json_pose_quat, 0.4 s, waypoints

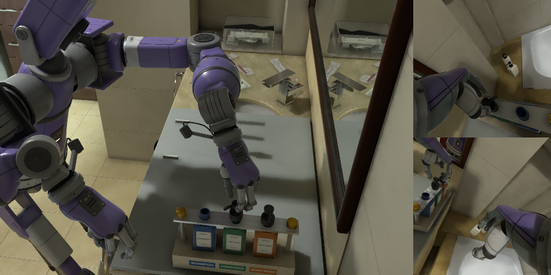R 441 -280 276, -1 1 -100, 100 0 -1, 50, tips 15 14 124, 24 79 125, 6 79 125, -10 40 66. L 595 -25 228, 1 3 -100, -83 56 1, 31, tips 16 -23 125, 24 -68 126, 7 -69 126, -10 -42 56. Base. Camera 826 -669 921, -34 72 -60, 90 43 0
{"right": {"position": [0.441, -0.280, 0.276], "rotation": [0.004, -0.706, -0.708, 0.000], "gripper": 0.050, "thumb": [0.015, 0.014, 0.124], "index": [0.024, 0.079, 0.125], "middle": [0.006, 0.079, 0.125], "ring": [-0.010, 0.040, 0.066]}, "left": {"position": [0.595, -0.025, 0.228], "rotation": [0.014, -0.469, 0.883, 0.013], "gripper": 0.031, "thumb": [0.016, -0.023, 0.125], "index": [0.024, -0.068, 0.126], "middle": [0.007, -0.069, 0.126], "ring": [-0.010, -0.042, 0.056]}, "base": [0.000, 0.000, 0.000]}

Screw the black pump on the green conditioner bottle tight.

{"right": {"middle": [0.005, 0.080, 0.125], "ring": [-0.010, 0.040, 0.065]}, "left": {"position": [0.617, -0.056, 0.246], "rotation": [0.054, -0.468, 0.878, -0.088], "gripper": 0.060, "thumb": [0.015, -0.009, 0.125], "index": [0.024, -0.085, 0.126], "middle": [0.006, -0.084, 0.126], "ring": [-0.010, -0.041, 0.065]}}
